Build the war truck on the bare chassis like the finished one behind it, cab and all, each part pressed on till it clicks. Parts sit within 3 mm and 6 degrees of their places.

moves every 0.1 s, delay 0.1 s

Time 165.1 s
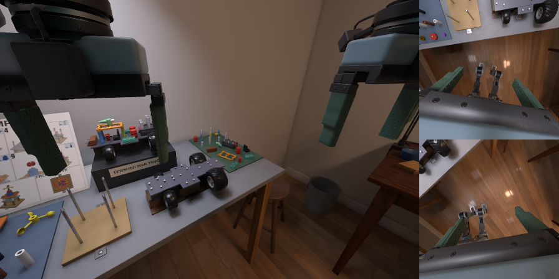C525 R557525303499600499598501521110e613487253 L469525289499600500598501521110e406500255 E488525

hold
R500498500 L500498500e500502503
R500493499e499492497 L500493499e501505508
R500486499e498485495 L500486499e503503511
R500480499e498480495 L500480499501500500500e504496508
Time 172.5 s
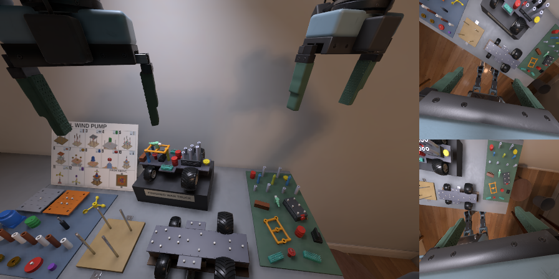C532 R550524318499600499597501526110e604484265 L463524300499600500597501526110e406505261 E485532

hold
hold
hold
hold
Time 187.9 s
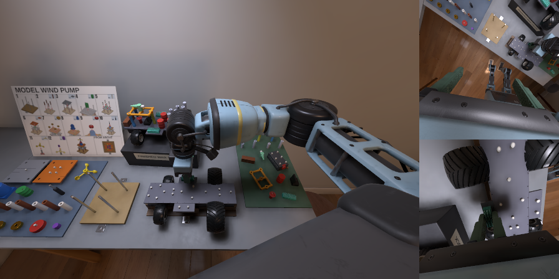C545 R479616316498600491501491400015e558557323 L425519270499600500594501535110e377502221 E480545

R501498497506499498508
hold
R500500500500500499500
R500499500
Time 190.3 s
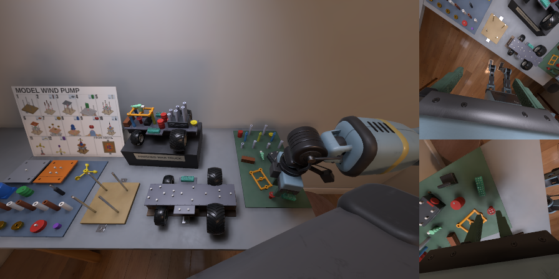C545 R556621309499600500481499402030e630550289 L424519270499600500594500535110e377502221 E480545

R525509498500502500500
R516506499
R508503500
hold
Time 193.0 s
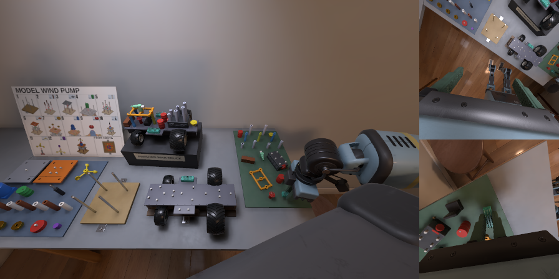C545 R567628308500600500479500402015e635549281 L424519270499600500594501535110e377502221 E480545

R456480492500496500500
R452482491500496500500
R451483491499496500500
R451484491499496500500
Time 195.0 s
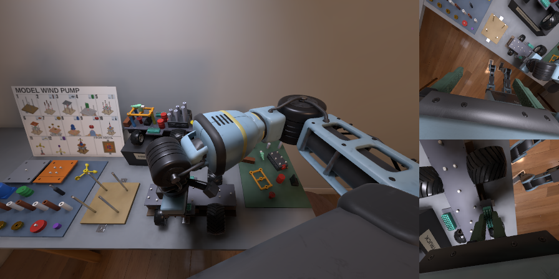C545 R479612290501600499502499400015e550554322 L425519270499600500594501535110e377502221 E480545

hold
R500500500
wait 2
R500503500
R500506500
R500508500
R500508500501500501500
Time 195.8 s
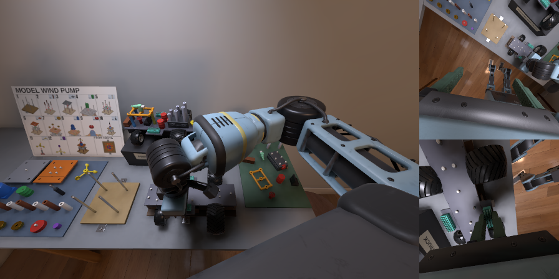C545 R479613291501600499502499400015e550555322 L425519270499600500594501535110e377502221 E480545

R501508498506500501500
R501509498510501500500
R501507498507500500500
R502508501
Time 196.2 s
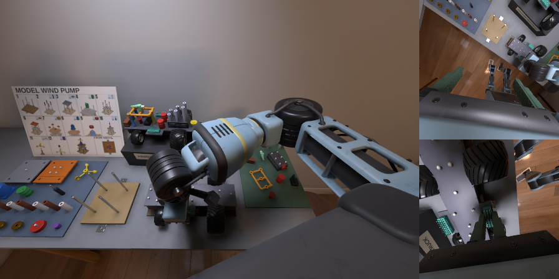C545 R479616290500600507502507400015e549556322 L424519270499600500594501535110e377502221 E480545

R503512503
R503516503
R504516503
hold
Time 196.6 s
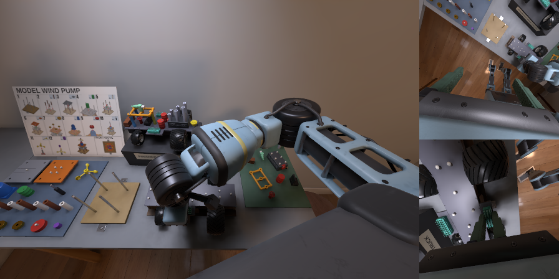C545 R479617290499600509502509400015e549556322 L424519270499600500594501535110e377502222 E480545

hold
R502509502
R500502501499500499500
R500499502495500499500
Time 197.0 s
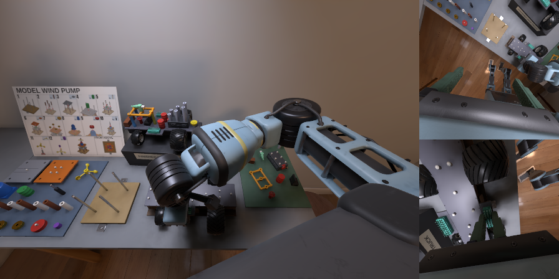C545 R479617290499600509502509400015e549556322 L424519270499600500594501535110e377502222 E480545

R500498503491500499510
R500498502494500499508
R500499501498500499500
hold
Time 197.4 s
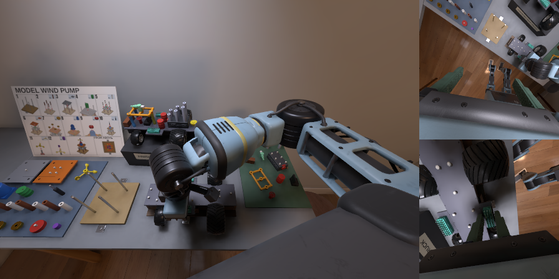C545 R479616290499600500502500400025e551557322 L425519270499600500594501535110e377502221 E480545

R500499500
R500493500
R501486500
R506483502500497500500
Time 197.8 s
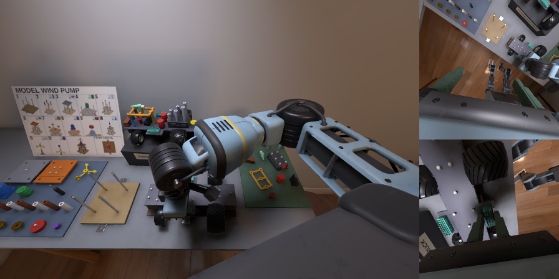C545 R479614290500600499502499400023e551556322 L425519270499600500594501535110e377502221 E480545

R513484505500493500515
R525489509500488500500
R536495513500484500500e538491502
R544499517500481500500
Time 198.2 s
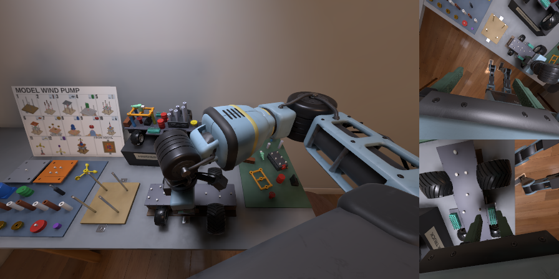C545 R485608293500600500512500401038e558552323 L425519270499600500594500535110e377502221 E480545

R549500519500478500500
R551500520500477500500
R551500520500477499500
R550502519500477499500
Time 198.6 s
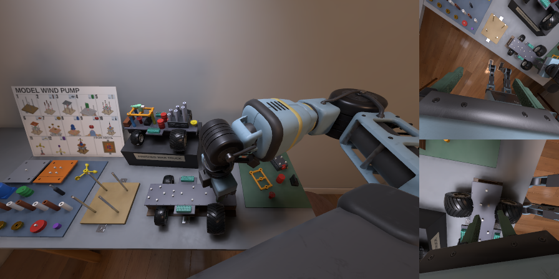C545 R503608300499600500539500408038e582550321 L424519270499600500594500535110e377502221 E480545

R550504519500477500500e554495477
R550508519500477500500e552495473
R549511519500476500500
R548513519500476499500
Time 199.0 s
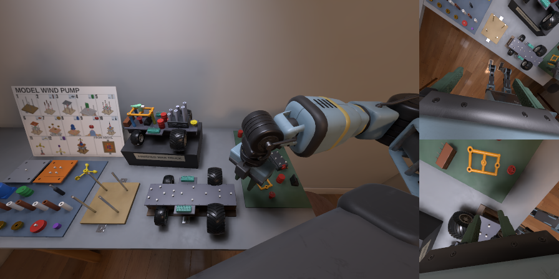C545 R528609310499600500571500429038e606548312 L424519270499600500594500535110e377502221 E480545

R548514519500477499500
R548514518500477500500
R547514517500477500500
R542512515501480500500
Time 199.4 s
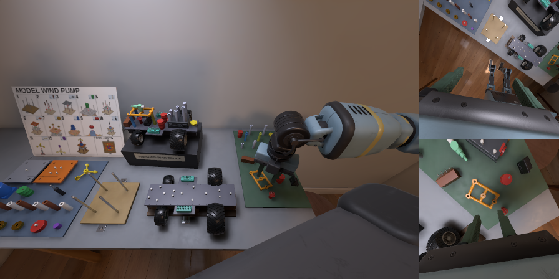C545 R549616319500600499591500458038e623549298 L424520270499600500594500535110e377502221 E480545

R535511513501483500500
R524509510500488499500
R514507506500493499500
R506503503
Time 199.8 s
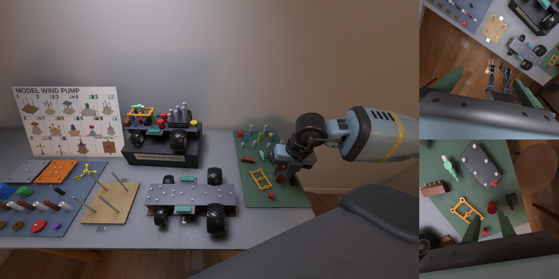C545 R563620324499600499598500481038e631548288 L424519270499600500594501535110e377502221 E480545

hold
R500500500
hold
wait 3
R499504500
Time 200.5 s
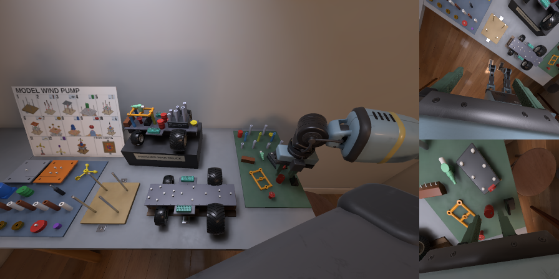C545 R566621325500600500599500485038e632548287 L424519270499600500594501535110e377502221 E480545

R499509500
R500513500
R501515500
R501513500
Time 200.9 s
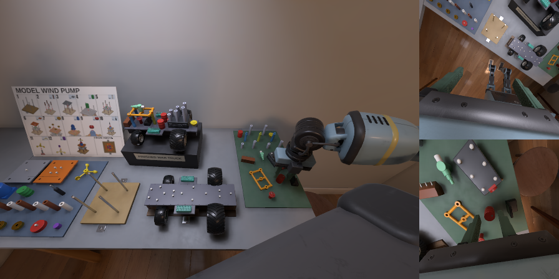C545 R566626325500600500599500485038e631549288 L424520270499600500594501535110e377502221 E480545

R500510499
hold
R500501500
hold
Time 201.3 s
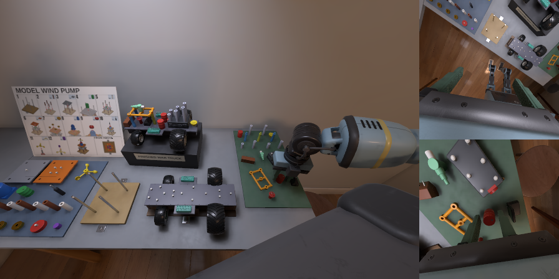C545 R566629325500600499599500485038e630550289 L424519270499600500594501535110e377502221 E480545

R500500500500500500462
hold
hold
hold
hold
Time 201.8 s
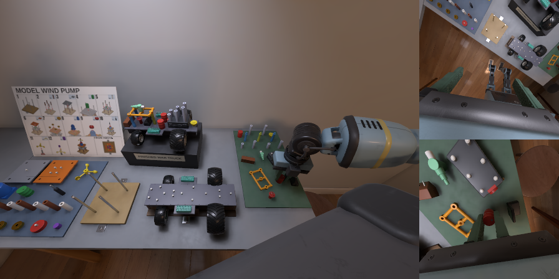C545 R566629325500600500599500485022e630550289 L424520270499600500594501535110e377502221 E480545

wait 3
R498493500
R494486499
R484483497
R473484494e487498517
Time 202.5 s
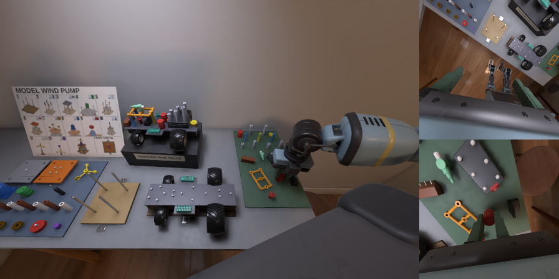C545 R564625325500600500599500485022e630550289 L424519270499600500594501535110e377502221 E480545

R462481493e480496525
R455478492
R451477490
R450477490
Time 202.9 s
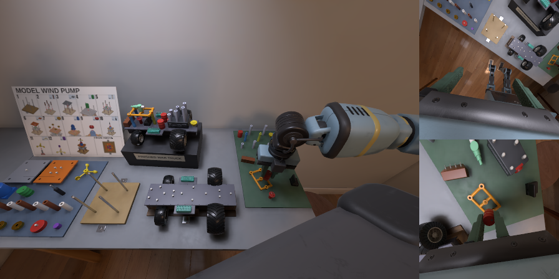C545 R547616321500600500599500485022e622549299 L424519270499600500594501535110e377502221 E480545

R450477490499501500500e460494532
R450479490e458493530
R449483490e452494528
R447487490e449496525
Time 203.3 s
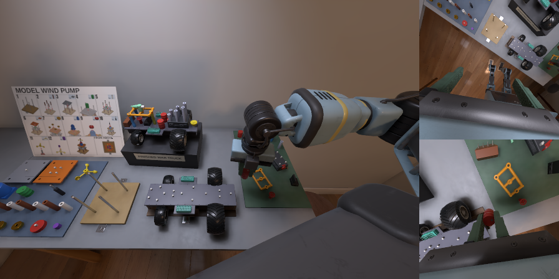C545 R525607316501600499599499484022e605547312 L425519270499600500594501535110e377502221 E480545

R446492490e447498521
R446497490e446500517
R448501489500501501500e447501512
R451501490
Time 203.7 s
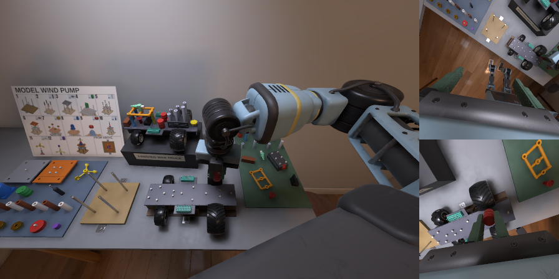C545 R504603312501600499599499484022e581545322 L425519270499600500594501535110e377502221 E480545

R460503493
R472506495
R484510497
R494512499
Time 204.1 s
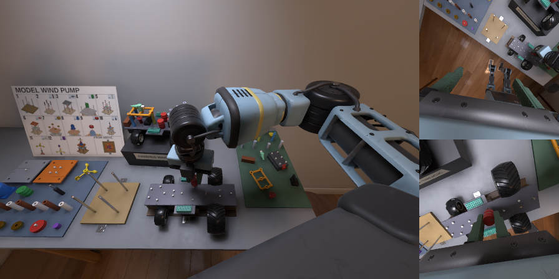C545 R486606308500600499599500483022e563547324 L425519270499600500594501535110e377502221 E480545

R499508500501500500500
hold
hold
R500500500
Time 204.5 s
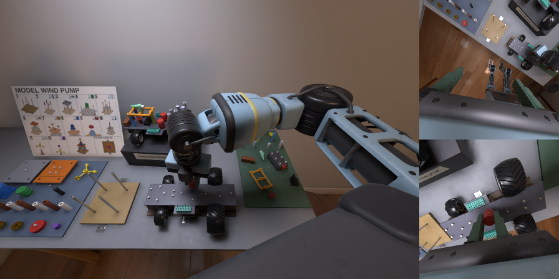C545 R485608308500600500599500483022e561548324 L425519270499600500594501535110e377502221 E480545

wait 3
R500503501
R500507502
R501508501
R501507500500501501500
